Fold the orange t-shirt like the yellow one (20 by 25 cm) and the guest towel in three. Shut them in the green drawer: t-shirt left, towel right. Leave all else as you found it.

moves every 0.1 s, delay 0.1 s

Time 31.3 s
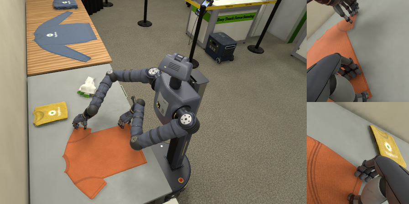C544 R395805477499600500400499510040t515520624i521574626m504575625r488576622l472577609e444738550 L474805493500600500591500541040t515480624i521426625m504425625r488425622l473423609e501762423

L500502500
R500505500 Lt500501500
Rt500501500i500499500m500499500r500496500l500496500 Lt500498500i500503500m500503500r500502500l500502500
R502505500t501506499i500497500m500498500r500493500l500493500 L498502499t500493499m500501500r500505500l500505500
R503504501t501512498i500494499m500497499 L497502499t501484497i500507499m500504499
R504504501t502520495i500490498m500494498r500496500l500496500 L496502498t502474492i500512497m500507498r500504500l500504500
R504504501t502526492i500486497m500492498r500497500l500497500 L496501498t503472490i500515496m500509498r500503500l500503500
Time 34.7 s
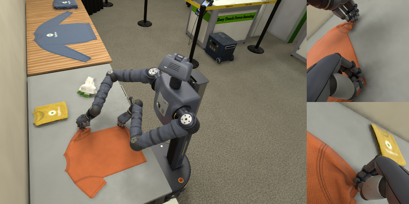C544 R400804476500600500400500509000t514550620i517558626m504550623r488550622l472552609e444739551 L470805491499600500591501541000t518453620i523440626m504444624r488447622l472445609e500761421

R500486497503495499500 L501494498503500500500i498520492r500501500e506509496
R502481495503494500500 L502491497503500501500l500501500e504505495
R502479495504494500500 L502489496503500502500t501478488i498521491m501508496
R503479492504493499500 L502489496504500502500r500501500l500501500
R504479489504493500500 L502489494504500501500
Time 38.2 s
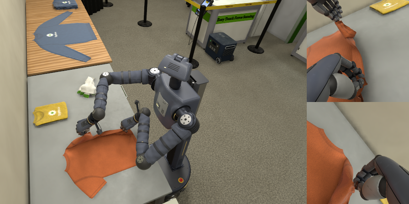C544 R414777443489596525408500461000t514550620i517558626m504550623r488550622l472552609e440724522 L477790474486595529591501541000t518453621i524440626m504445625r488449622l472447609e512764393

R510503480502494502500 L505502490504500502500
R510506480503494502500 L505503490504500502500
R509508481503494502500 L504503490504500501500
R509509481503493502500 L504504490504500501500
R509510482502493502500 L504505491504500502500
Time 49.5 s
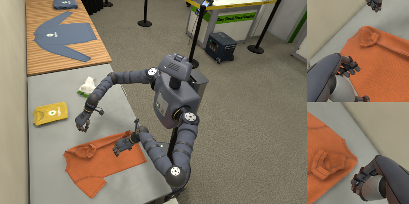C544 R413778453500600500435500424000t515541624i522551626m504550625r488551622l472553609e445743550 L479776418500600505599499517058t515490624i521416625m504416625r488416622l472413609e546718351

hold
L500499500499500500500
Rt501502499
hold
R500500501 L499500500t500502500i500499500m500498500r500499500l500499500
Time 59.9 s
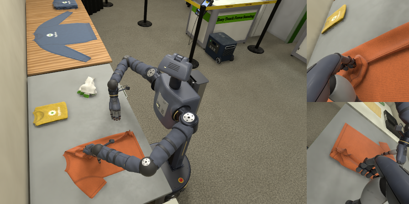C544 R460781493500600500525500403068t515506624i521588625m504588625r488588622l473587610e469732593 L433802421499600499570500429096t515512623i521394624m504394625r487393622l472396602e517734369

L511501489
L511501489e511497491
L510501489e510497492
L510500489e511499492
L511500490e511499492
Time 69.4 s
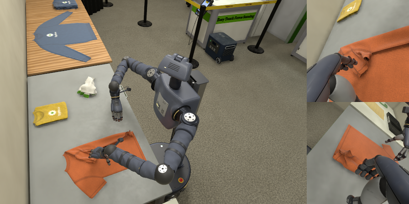C544 R464783492500600500528500404051t515516624i521581625m504582625r488582622l473583609e468733592 L447789409500600500585500448096t515512623i521394624m504394625r487393622l472396602e534723356

R505504499500498500500t500511499i500494500m500497500 L490500514500494500500e487497507
R505504498t500502500i500496500m500495500r500496500l500496500 L491500514500494501500e486497508
R505504498500499500500 L491500514500494501500
R505504498500499500500t500499500i500499500m500501500r500496500l500496500 L491500515500494500500
R505504498500498500500t500509499i500496500m500500499 L490501515500493500500
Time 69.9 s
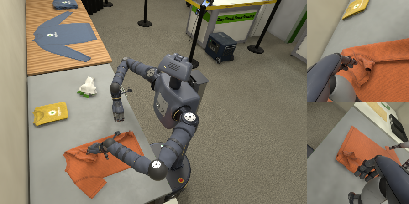C544 R466785491500600500531500405040t515521624i521575625m504577625r488576622l473578609e467735592 L442789417500600500591500458096t515512623i521394624m504394625r487393622l472396602e526723360

R505504498t500503500i500495500m500495500r500495500l500496500 L490502516500492500500
R505505498500498500500i500497500m500496500 L490505517500492500500
R506505498t500501501i500496500m500496501r500495500l500495500 L490506517500493500500
R506506498500498500500m500496500 L491508515500493500500
R506506498t500504500i500495500m500495500r500496500l500495500 L492508513500493500500
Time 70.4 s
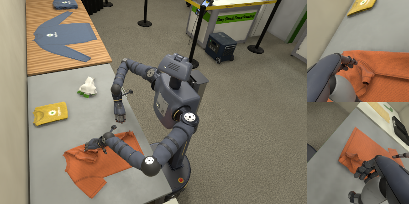C544 R469787490500600500534500406032t515524624i521569625m504573625r488570622l472572609e467736591 L436791426501600501596500471096t515512623i521394624m504394625r487393622l472396602e518725366

R506506498500498500500t500503500m500495500 L494509510500495500500
R507506498500498500500t500505500i500495500m500495500r500495500l500495500 L496509507500497501500e493504507
R507507497500497500500m500495500 L499512503
R508508497500497500500t500505500i500496500m500495500r500495500l500495500 L501513501
R508509497500497500500i500497500m500495500l500497500 L502513500
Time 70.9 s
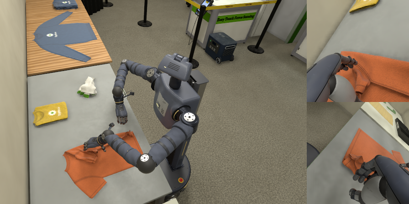C544 R472791489500600500537500407018t515531625i521562625m504565625r488563622l472565609e466739589 L434796430500600501598500478096t515512623i521394624m504394625r487393622l472396602e514728370

R507508497500497500500t500503499m500499500r500497500l500497500 L503511499
R506506498t501510497i500495498m500498499 L508508498
R505505498500499500500t500502500i500499500m500499500 L512505497
R505504498t500504499i500498500m500498500e498501498 L517502496
R504504499t499496501i500501501e498499499 L520502496
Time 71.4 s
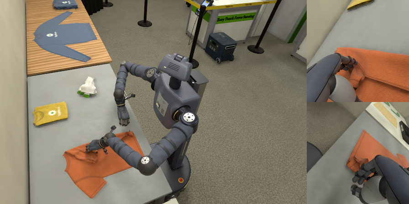C544 R476795488500600500541500409005t516539623i521557624m504561625r488559622l472561609e465742587 L437801430500600501598500478096t515512623i521394624m504394625r487393622l472396602e516732369

R503503499t500502500i500499500 L521502495
R502502499t500507498i500497499m500498499 L520501496
R502502499t500498500i500501500m500499500 L520501496
R502501499t499495501 L520501496e512497491
R502501499i500502501 L520502496
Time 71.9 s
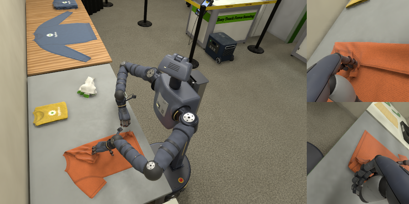C544 R477796487500600500541500409001t516541623i521556625m504558624r488559622l472561609e465742587 L447802428500600501598501478096t515512623i521394624m504394625r487393622l472396602e523733364

R502501499 L519501496
R502502499 L517501496
L514499497
R501501499 L511496498
R501501499 L510492498
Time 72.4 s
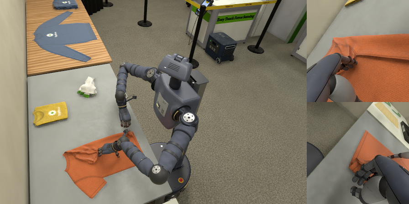C544 R478797487500600500541500409008t515536624i521558626m504559625r488559622l472561609e465743586 L457802425500600501598500478096t515512623i521394624m504394625r487393622l472396602e530732359

L508488498
R501501500 L507484498
R501501499 L506483499
L504484499
L503488499
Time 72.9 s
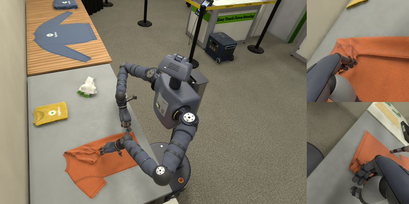C544 R479798486500600500541500409008t515536624i521558626m504559625r488559622l472561609e465743586 L461796425500600501598501478096t515512623i521394624m504394625r487393622l472396602e534729357

R500500500 L502490500
L501494500
hold
hold
hold
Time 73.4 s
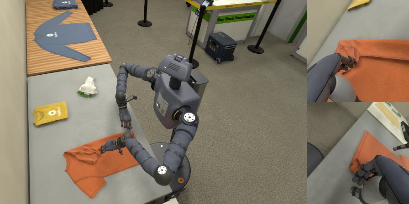C544 R479798486500600500541500409008t515536624i521558626m504559625r488559622l472561609e464743586 L462791424500600501598500478096t515512623i521394624m504394625r487393622l472396602e535726356

hold
R501500500
R502501497 L500499499
R503501494 L499498497499501500500
R504502492 L499497495499502500500
R506502490 L499496494500502500500
R507502487 L499496492500503500500
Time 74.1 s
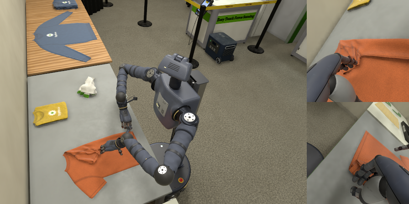C544 R480798484500600500541500409008t515536624i521558626m504559625r488559622l472561609e463745584 L461791423500600500597500477096t515512623i521394624m504394625r487393622l472396602e535726356

R508502485 L498495489500503500500t500499500i500501500m500501500r500501500e506491497
R509504484 L498495487500504499500
R510505484 L497495485500504500500t500497501i500503501m500504500r500504500l500502501
R511505484 L498496484500504500500
R510503484 L498495483500505500500t500496501i500504501m500504500l500502501
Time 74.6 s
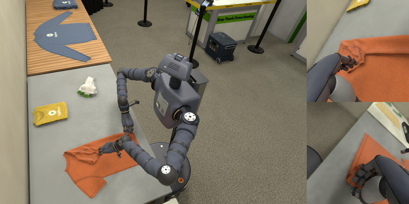C544 R484800476500600500541500409008t515536624i521558626m504559625r488559622l472561609e460752575 L460788417500600500596500471096t515511623i521396624m504395625r487395622l472397603e539722354

R510503484 L497495482500505500500t500493502i500504501m500501501r500502500l500502501
R509503485 L497495482500505500500t500489502i500506501m500501500r500505500l500504502
R509503486 L497496481500505500500t500497500i500501500m500502500l500502501
R509502487 L496495481500506500500t500492501i500504501m500504500r500505500l500504502
R509502487 L496496481500506500500t500501499i500503499m500505500l500499500
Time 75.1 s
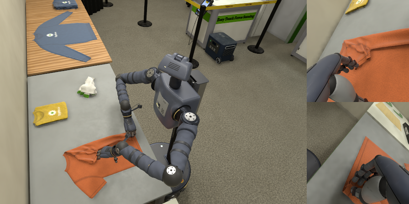C544 R489802468500600500541500409008t515536624i521558626m504559625r488559622l472561609e459758566 L459786408500600500593500462085t515500626i521403626m504399625r487402622l472401605e544719352

R509501488 L496496481500505500500i501500500m500501500r500503500l500502501
R508501488 L495497482500505500500t501490500i500504500m500503500r500503500l501503502
R508501488 L495497483500505500500t500498499i500503499m500505500r500504500
R508501488 L495497483500504500500t500499499i500502499r500504500l500503501
R508500488 L495497484500504500500t500499499i500502499m500505500r500504500l500505502
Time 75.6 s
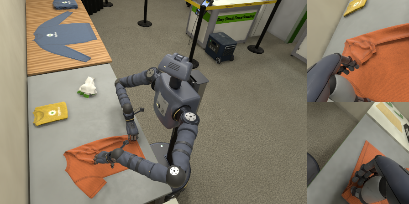C544 R494803461500600500541500409008t515535624i521558626m504558625r488559622l472561609e458763558 L456784398500600500588500453072t515494625i521408626m504405625r487407622l473405607e546718351

R507500488 L494498484500504500500t500497500i500505500m500505500r500504500
R507500488 L494498484500504500500t500495500i500506500m500505500r500504500l500504501
R506500488 L494499485500504500500i500505500m500505500r500504500
R506499487t500499500i500501500m500501500r500501500l500501500 L494500485500503500500t500492500i500505500m500502500r500505500l500503500
R507496486 L494500485500503500500t501482499i500509500m500505500
